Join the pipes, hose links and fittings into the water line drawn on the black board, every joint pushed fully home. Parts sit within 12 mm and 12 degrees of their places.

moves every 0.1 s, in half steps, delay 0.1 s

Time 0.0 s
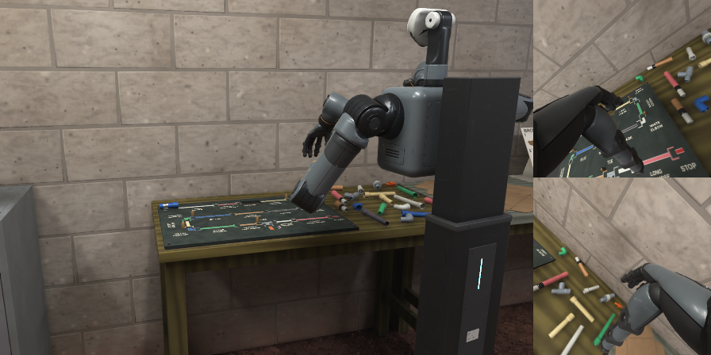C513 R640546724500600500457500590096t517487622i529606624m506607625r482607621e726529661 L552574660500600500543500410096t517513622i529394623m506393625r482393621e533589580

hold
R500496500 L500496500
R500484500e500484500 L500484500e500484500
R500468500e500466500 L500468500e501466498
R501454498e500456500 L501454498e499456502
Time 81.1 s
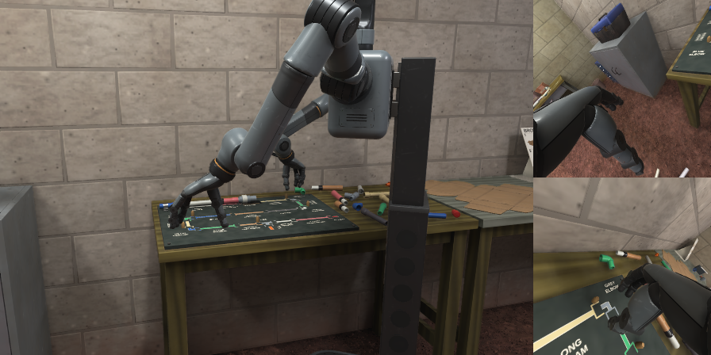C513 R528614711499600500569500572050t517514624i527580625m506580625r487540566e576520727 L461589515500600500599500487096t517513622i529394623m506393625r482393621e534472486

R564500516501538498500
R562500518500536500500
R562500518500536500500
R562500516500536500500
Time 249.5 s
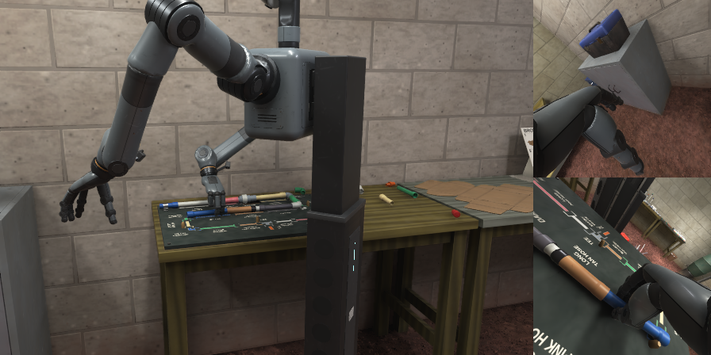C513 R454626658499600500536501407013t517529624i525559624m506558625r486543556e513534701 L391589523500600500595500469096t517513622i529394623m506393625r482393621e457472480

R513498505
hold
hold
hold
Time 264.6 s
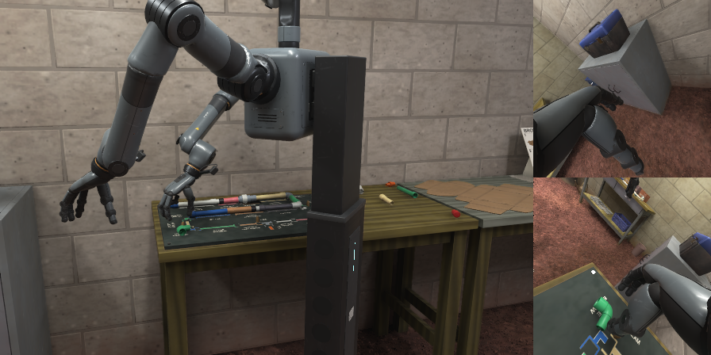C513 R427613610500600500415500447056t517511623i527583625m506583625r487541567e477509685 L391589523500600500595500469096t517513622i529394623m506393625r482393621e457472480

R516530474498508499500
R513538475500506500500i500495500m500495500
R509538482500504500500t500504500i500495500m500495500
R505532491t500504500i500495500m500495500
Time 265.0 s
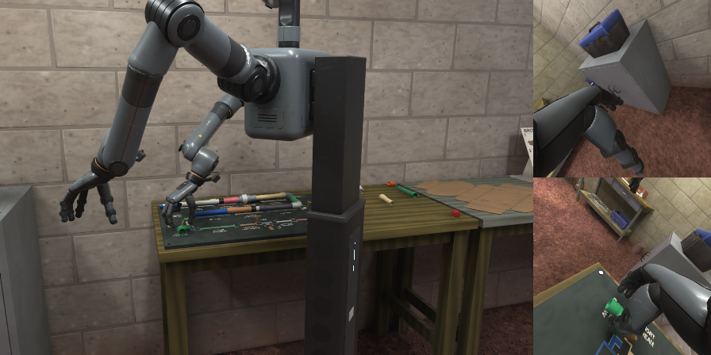C513 R430620605500600500413500450045t517516623i526578625m506578625r487541567e477517683 L391588523500600500595500469096t517513622i529394623m506393625r482393621e457472480

R503526497i500495500m500495500
R500516500t500503500i500495500m500495500
R500508500t500503500i500496500m500495500
Rt500504500i500495500m500495500
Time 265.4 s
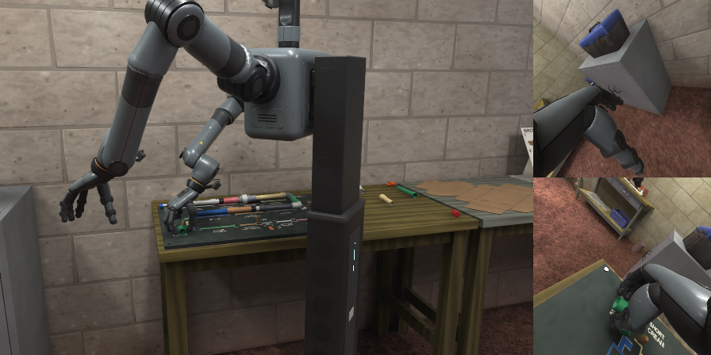C513 R430625604500600500413500451035t517520623i526571625m506571625r487541567e478522682 L391589523500600500595500469096t517513622i529394623m506393625r482393621e457472480

Rt500504500i500496500m500495500
R500500500t500504500i500495500m500495500
Rt499504500i500495500m500495500
Rt499504500i500495500m500495500
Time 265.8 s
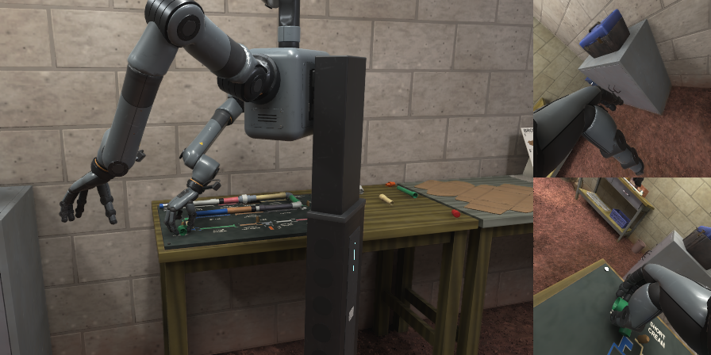C513 R430625604500600500413500451024t517524624i525566625m506565625r487541567e478522682 L391589523500600500595500469096t517513622i529394623m506393625r482393621e457472480

Rt500499500i500498500m500500499
Rt501512497i500495498m500495497r500500499
Rt503524492i499490496m500489495r500500497
Rt504533488i499486495m500485494
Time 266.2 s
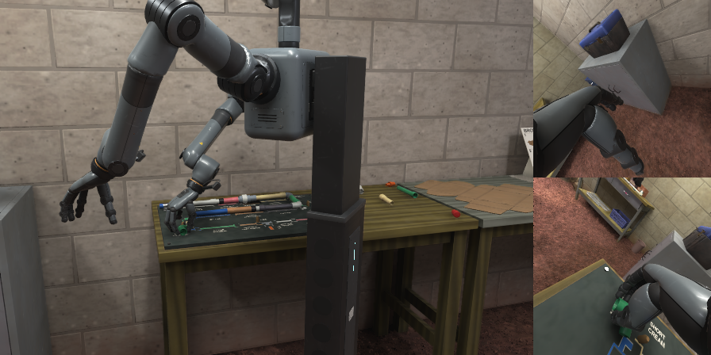C513 R430625604500600500413500451021t517526623i525563624m506563624r487541566e478522682 L391589523500600500595500469096t517513622i529394623m506393625r482393621e457472480

Rt503531489r500500497
Ri499484495m500485494r500500497
Rr500500497
R499496502r500500497
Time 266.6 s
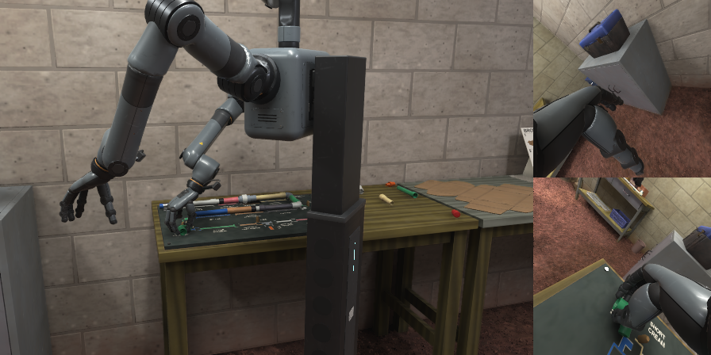C513 R430625604500600499413500451019t517527623i525563624m506563624r487541562e478522682 L391589523500600500595500469096t517513622i529394623m506393625r482393621e457472480

R497476508
R495454515500502500500t503528490i499486495m500487494r500501497
R487446538500506500500t503522493i499489496m500490496
R480452563500508500500r500501498
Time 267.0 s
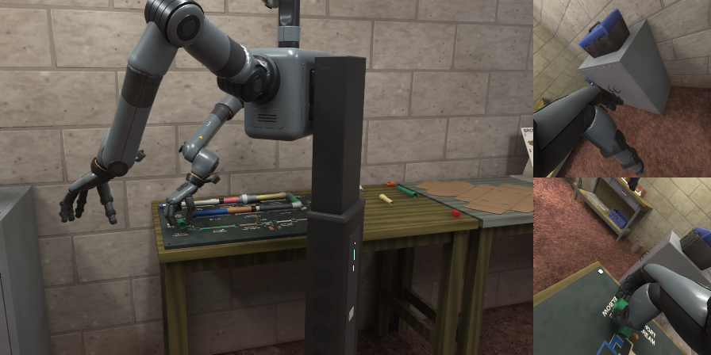C513 R429618607500600499412500452019t517527623i525563625m506562624r487541558e478518684 L391589523500600500595500469096t517513622i529394623m506393625r482393621e457472480

R473470582500510500500t503524492m500489495r500501498
R470484591500512500500
R469494595501512498500t502525491i499488496
R467500592501512498500
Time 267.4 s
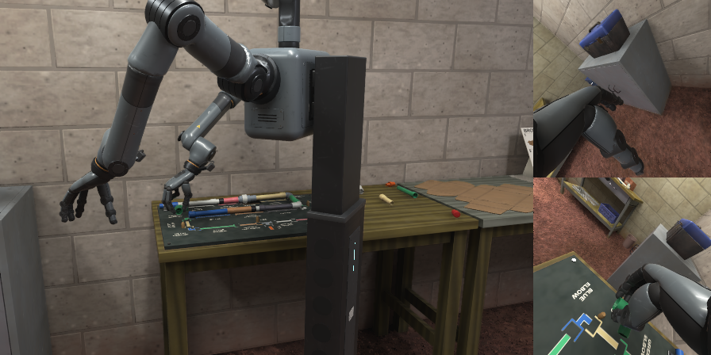C513 R423612625500600500409500459019t517527623i525563624m506562624r486543556e482508691 L391589523500600500595500469096t517513622i529394623m506393625r482393621e457472480

R469508587500510500500
R475516576500510500500
R483526553
R491530526502502501500
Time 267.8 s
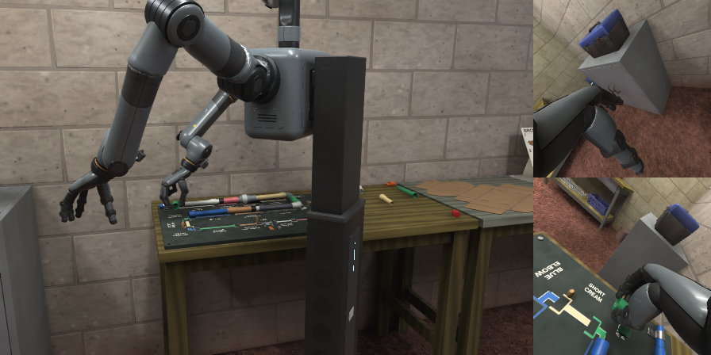C513 R416615643500600500406500467019t517527623i525563624m506563624r486543556e483502693 L391589523500600500595500469096t517513622i529394623m506393625r482393621e457472480

R497522509502502501500
R499512502
hold
hold
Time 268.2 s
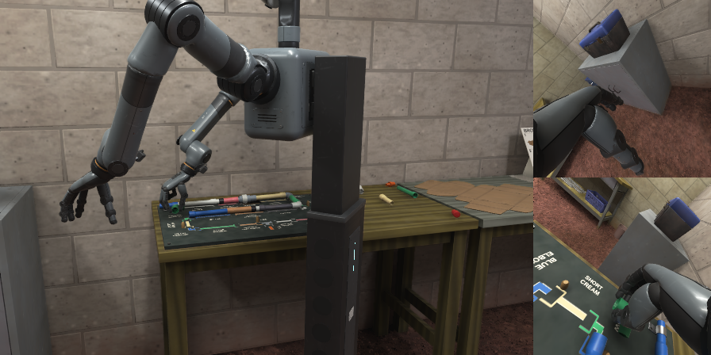C513 R416619645500600500405500467019t517527623i525563624m506563624r486543556e483505692 L391589523500600500595500469096t517513622i529394623m506393625r482393621e457472480

hold
hold
R514514479501496498500
R525526460501494496500
R520526467
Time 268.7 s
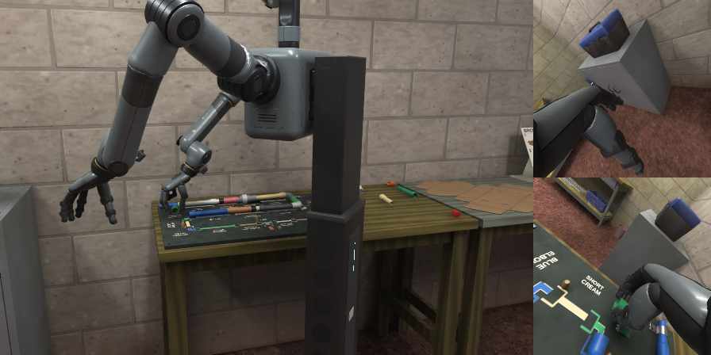C513 R417620644501600500406501466019t517527623i525563624m506563624r486543556e483507692 L391589523500600500595500469096t517513622i529394623m506393625r482393621e457472480

R509518482
R504514495
R500508500
hold
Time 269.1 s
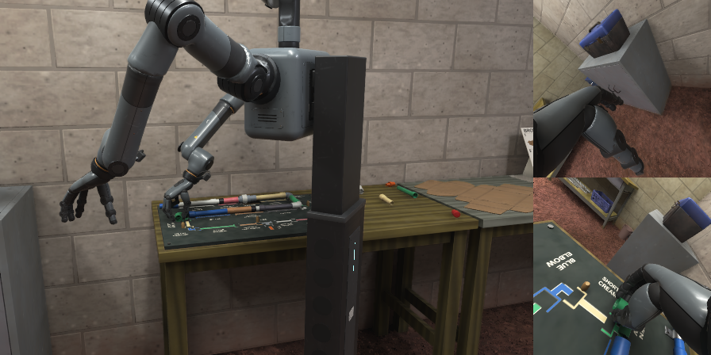C513 R420625639502600501406502465019t517527623i525563624m506563624r486543556e483512691 L391589523500600500595500469096t517513622i529394623m506393625r482393621e457472480

R502502501t503526491i499487495m500488495
Rt504529489i499485495m500486494
Rt504530488i499484494
hold
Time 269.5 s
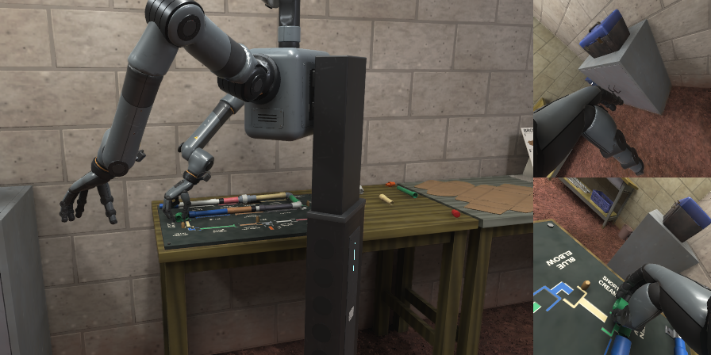C513 R420625639502600501406502465019t517527623i525563624m506563624r486543556e483512691 L391589523500600500595500469096t517513622i529394623m506393625r482393621e457472480

hold
R503502499503500491500
R502500501504500482500
R501500503504500489500t503527490i499485495m500487494
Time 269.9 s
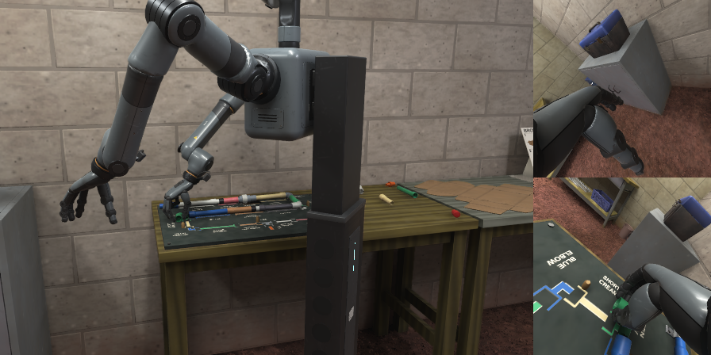C513 R420625639504600502406505465019t517528623i525563624m506563624r486543556e481510689 L391588523500600500595500469096t517513622i529394623m506393625r482393621e457472480

R507498505t502521494i499489497m500490496
R517498506
R520500509i499488496
R513500505
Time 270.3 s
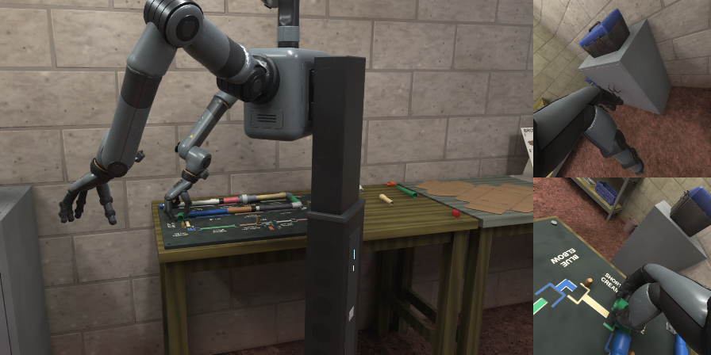C513 R422625639509599504407510465019t517527623i525563625m506563624r486543556e478507687 L391589523500600500595500469096t517513622i529394623m506393625r482393621e457472480

R504500499
R500500500501500498500
hold
hold
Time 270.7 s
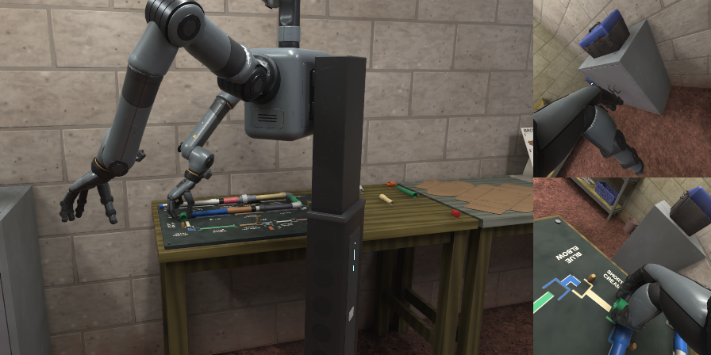C513 R424625640510599504407510465019t517527623i525563624m506563624r486543556e479507688 L391589523500600500595500469096t517513622i529394623m506393625r482393621e457472480

R506500502
R509500503
R509500503
R508500503
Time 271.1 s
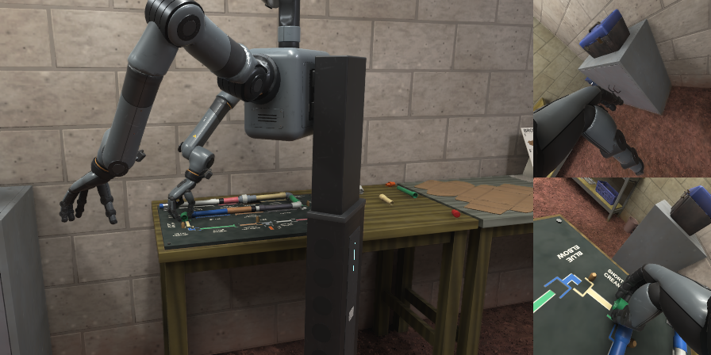C513 R425625641510599504407511465019t517527623i525563624m506563624r486543556e480507689 L391588523500600500595500469096t517513622i529394623m506393625r482393621e457472480

hold
Rt503524492m500489495
Rt504527491i499487496m500487495
Rt504529489i499485495m500486494
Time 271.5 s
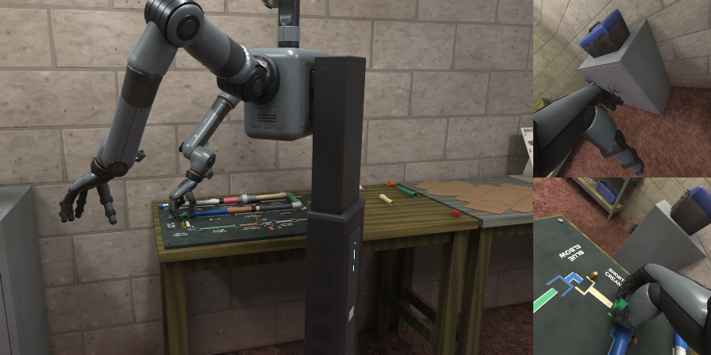C513 R425625641510599504407511465019t516527623i525563624m506563625r486543556e480507690 L391589523500600500595500469096t517513622i529394623m506393625r482393621e457472480

Rt503524492i499488496m500489495
Rt501508498i500496498m500496498
R500500500t500499500i500500499m500500499
Rt500498500i500501500m500501500
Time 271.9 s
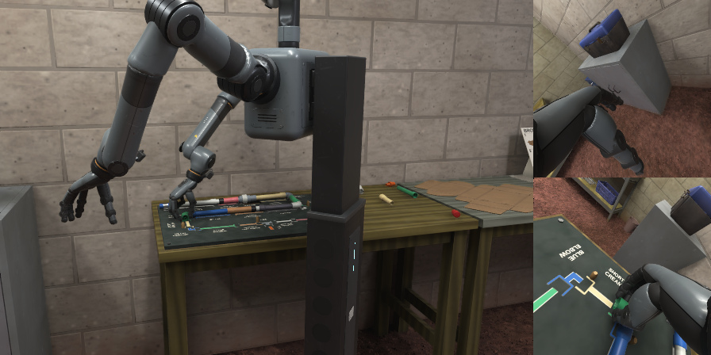C513 R425625641510599504407511465020t517527623i525564625m506564625r486543556e480507690 L391589523500600500595500469096t517513622i529394623m506393625r482393621e457472480

Rt500498500i500501500m500501500
Rt500498500i500502500m500502500
R500498500t500495500i501506500m500507500r500499502
R500492500t500490500i501511500m500512500r500499505
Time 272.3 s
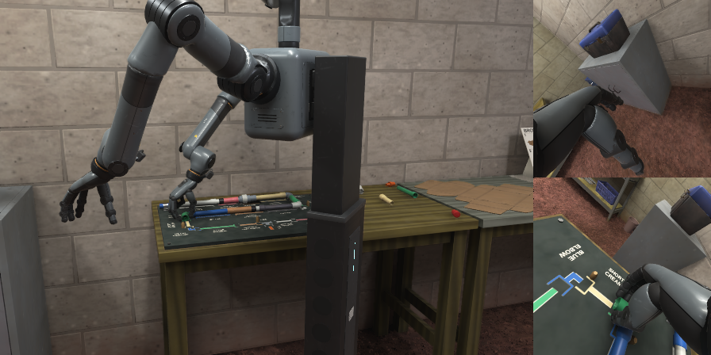C513 R425625641510599504407511465025t516525623i525566624m506566625r486543556e480507690 L391589523500600500595500469096t517513622i529394623m506393625r482393621e457472480

R500484500t500489500i501512500m500513500r500498506
R502468507499504502500t500493500m500508500r500498506
R502454518499510502500r500499505
R504452536499518502500r500500504
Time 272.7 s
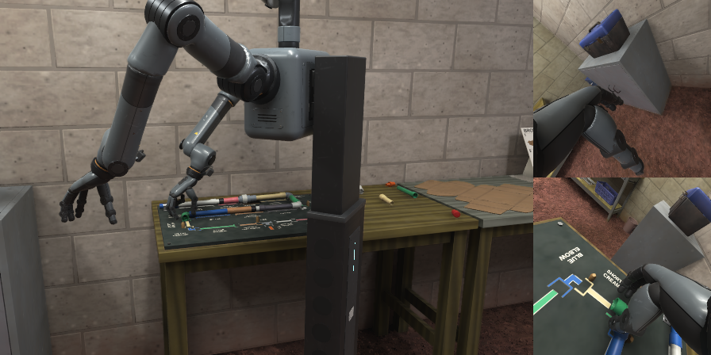C513 R425621642510599504406510466048t516514623i526579624m506579625r487540563e482504692 L391589523500600500595500469096t517513622i529394623m506393625r482393621e457472480

R507460551499526502500
R508472560499530504500
R510482563499534504500
R509486565501534504500
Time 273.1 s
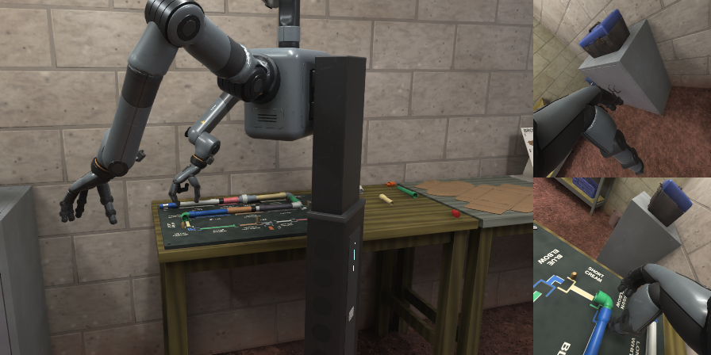C513 R427612652508600501402508484050t516513623i527580624m506580625r487540566e491500700 L391589523500600500595500469096t517513622i529394623m506393625r482393621e457472480

R510490563501532504500
R510490563501532504500
R510490563501534503500
R510490563501534503500
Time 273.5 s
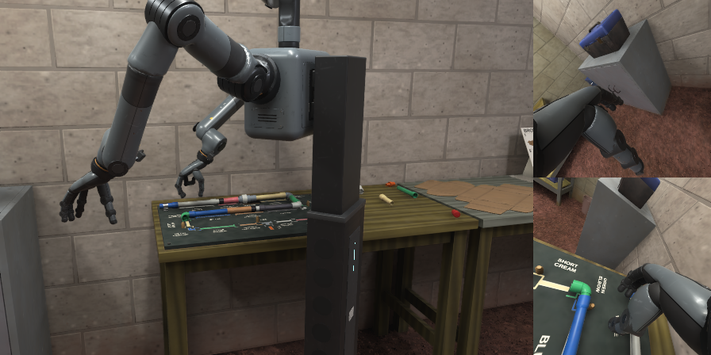C513 R428610666504600499401505509050t516513623i527580624m506580625r487540566e501501706 L391589523500600500595500469096t517513622i529394623m506393625r482393621e457472480

R508490562502532505500
R509492558503530503500
R507490553501528503500
R507494541501522503500
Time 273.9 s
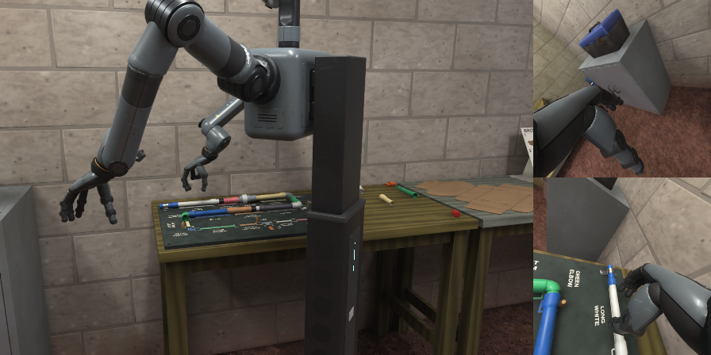C513 R430608679502600499406502534050t516513623i527580624m506580625r487540566e509500709 L391589523500600500595500469096t517513622i529394623m506393625r482393621e457472480

R505496527501516503500
R502496518502510501500
R500498511
hold
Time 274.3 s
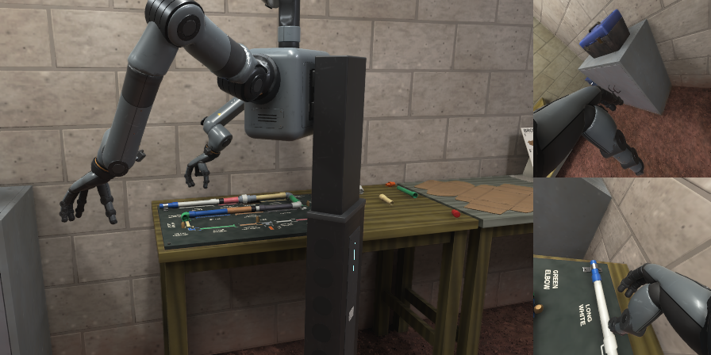C513 R431606686500600500411500546050t516513623i527580624m506580625r487540566e512500710 L391589523500600500595500469096t517513622i529394623m506393625r482393621e457472480

R500500500500500500500
hold
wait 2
R514500503500510500500t501498500i500503500m500503500
R528502506500522500500t501497500
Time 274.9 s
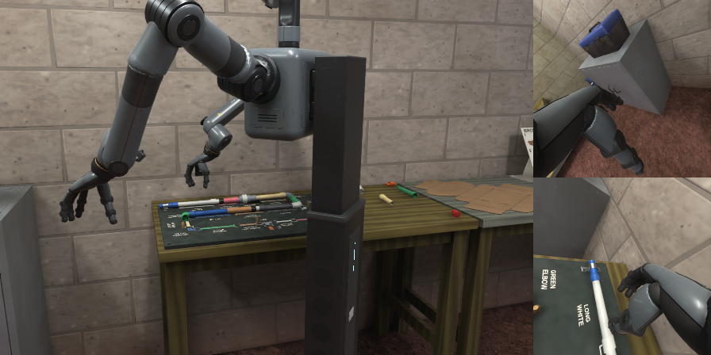C513 R431606687500600500412500547050t516513623i527580624m506580625r487540566e512500710 L391589523500600500595500469096t517513622i529394623m506393625r482393621e457472480

R539502510500528500500
R545502510500532500500t500499500
R549502511502536501500
R549504511502536501500
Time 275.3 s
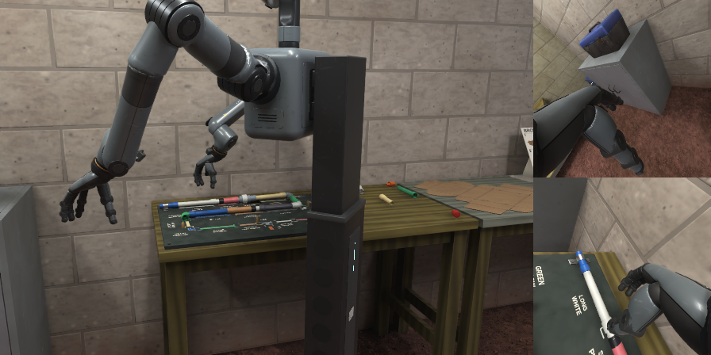C513 R440607689500600500425500566055t517511623i527582624m506583625r487540566e516501711 L391588523500600500595500469096t517513622i529394623m506393625r482393621e457472480

R547502510500536500500
R549504511501536498500
R549504511501536498500
R549504511500536500500
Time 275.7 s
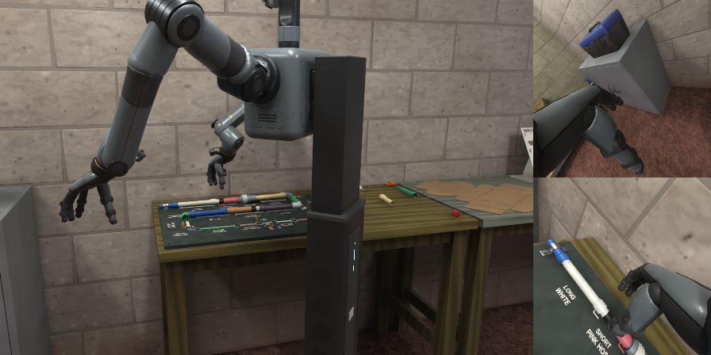C513 R451608692500600500446500584055t517511623i527582624m506583625r487540566e520503712 L391589523500600500595500469096t517513622i529394623m506393625r482393621e457472480

R549502511500536500500
R549502511501536498500
R549502511501536498500
R549504511500536500500e512500502
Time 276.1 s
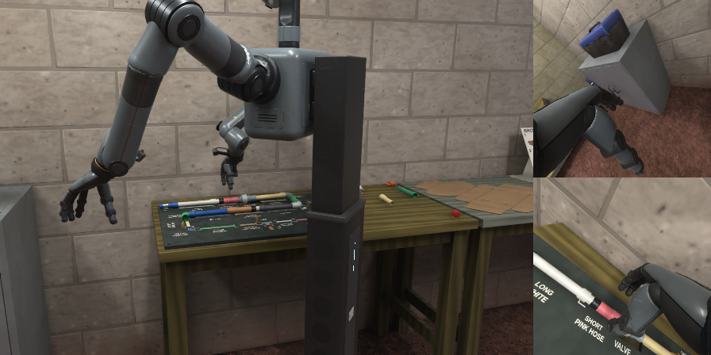C513 R462608694500600500471500596055t517511623i527582624m506583625r487540566e523504712 L391589523500600500595500469096t517513622i529394623m506393625r482393621e457472480

R549504511500536500500e510498501
R549502511500536500500
R549502511503536499500
R549504511501536498500
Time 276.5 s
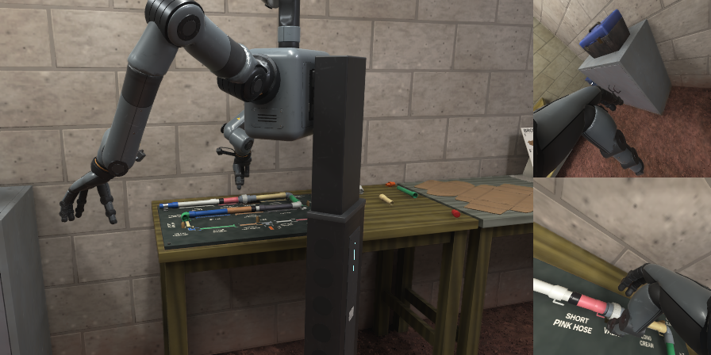C513 R473609697500600500499500600055t517511623i527582624m506583625r487540566e527504713 L391588523500600500595500469096t517513622i529394623m506393625r482393621e458472480

R548504513500536500500
R548504513500536500500
R551504512501536498500
R549502511501536498500
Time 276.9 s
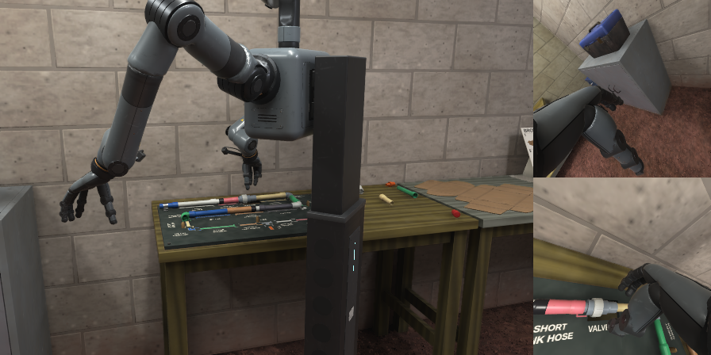C513 R484610699500600500527500596055t517511623i527582624m506583625r487540566e531504713 L391589523500600500595500469096t517513622i529394623m506393625r482393621e457472480

R549502511500536500500
R549504511500536500500
R549504511500536500500
R549502511500536500500
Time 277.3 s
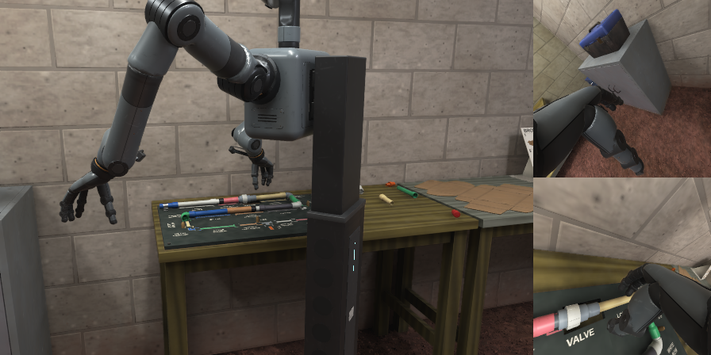C513 R495611702500600500552500585055t517511623i527582624m506583625r487540566e536504713 L391589523500600500595500469096t517513622i529394623m506393625r482393621e457472480

R549502511501536498500
R549504511501536498500
R549504511500536500500
R549502511500536500500
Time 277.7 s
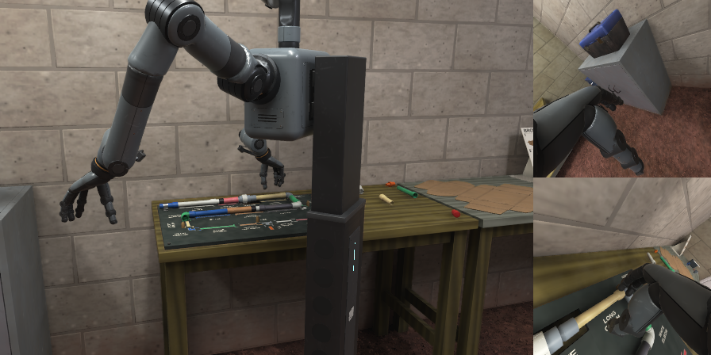C513 R506611704500600500574500567055t517511623i527582624m506583625r487540566e541502713 L391589523500600500595500469096t517513622i529394623m506393625r482393621e457472480

R549502511500536500500
R549502511500536500500
R547502510500536500500
R545502512500532500500
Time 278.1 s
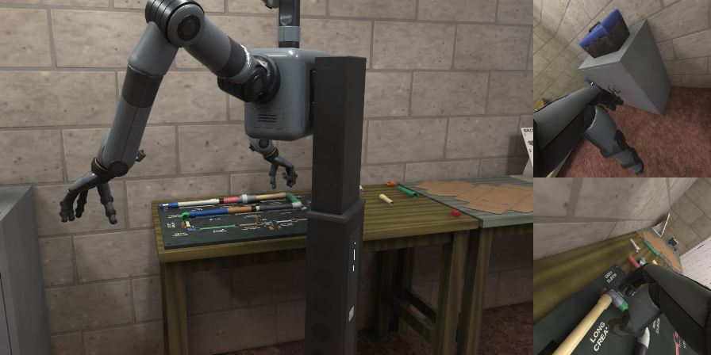C513 R517612707500600500590500544055t517511623i527582624m506583625r487540566e547499712 L391589523500600500595500469096t517513622i529394623m506393625r482393621e457472480

R535502508500526500500
R526502505500518500500
R516502503500512500500
hold
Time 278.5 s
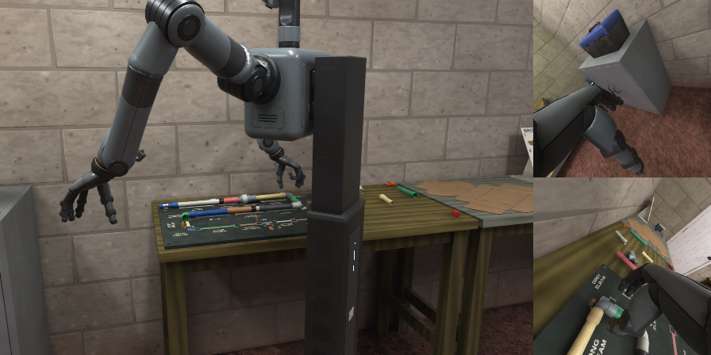C513 R524613709500600500596500527055t517511623i527582624m506583625r487540566e551497711 L391588523500600500595500469096t517513622i529394623m506393625r482393621e457472480

R502500501
hold
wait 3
Lr501508501
Lr503537497
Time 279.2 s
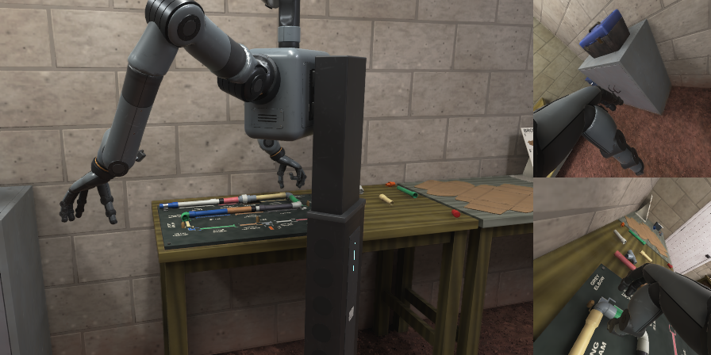C513 R524613709500600500596500526055t517511623i527582624m506583625r487540566e552497711 L391589523500600500595500469096t517513622i529394623m506393625r482393621e457472480

Lr505562472
Lr504554453
Lr501526453
hold
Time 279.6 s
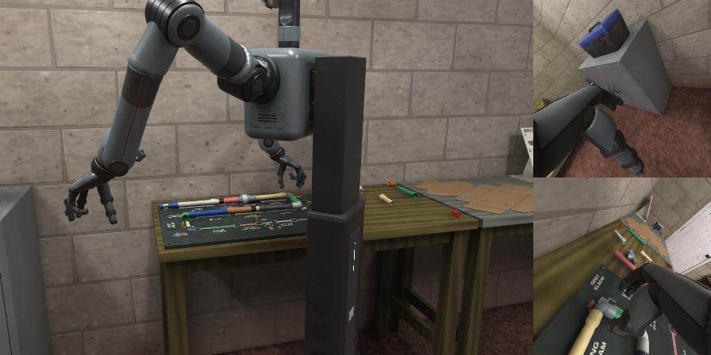C513 R524613709500600500596500526055t517511623i527582624m506583625r487540566e552497711 L391589523500600500595500469096t517513622i529394623m506393625r487459585e457472480

hold
Lr500500497
R500508500500502500500t500506500i500495500m500495500 L508502513500502500500t500495501i499505501m500506500
R502522501500504500500 L523504536500506500500t500489502i499511501m500511500
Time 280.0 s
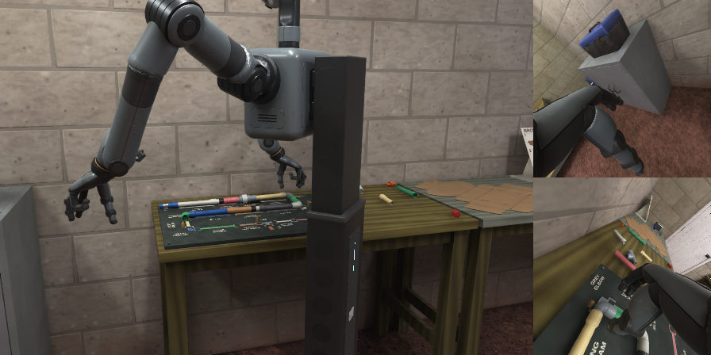C513 R524613709500600500597500526055t517511623i527582624m506583625r487540566e552497711 L391589523500600500595500469096t517513622i529394624m506393625r487460568e457472480

R504534501500504500500i500495500m500495500 L539508558500512500500t500486502i499511501m500512500
R504540501499504502500t500504500i500495500m500495500 L550510575500514500500t500489501i499512500m500512500
R500538500t500504500i500496500m500495500 L557512584500516500500i499511500m500512500
R501530498i500496500m500495500 L559512586500516500500i499509500m500510500
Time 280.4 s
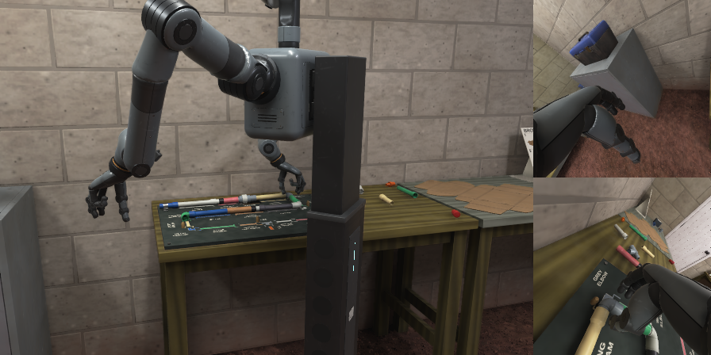C513 R525620709499600500597501523042t517517623i526575624m506576625r487540566e550502711 L400591537500600500592500460072t517498626i528410625m506409625r487460567e456474480

R501520498t500504500i500496500m500495500 L558512588500516500500t500497498m500505500
R500512500t500504500i500496500m500495500 L558512588500518500500t500492499m500503500
Rt500504500i500496500m500495500 L559510586500518500500t500494500i500504499m500505499r500499499
Rt500504500i500496500m500494500 L559510586502516501500t500499500i500501500m500501500
